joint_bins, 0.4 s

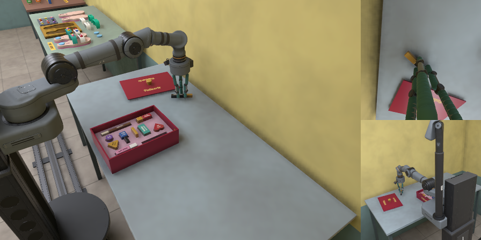R joints -16 14 77 29 -25 84 7, 750 58 24, 6 -1 -100, -48 -87 -2, 28. Torso joints 720. Base. Camera 154 -899 755, 41 66 -63, 85 -52 0

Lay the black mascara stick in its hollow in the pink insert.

128 127 126 128 127 130 127 42 128 128 128 128
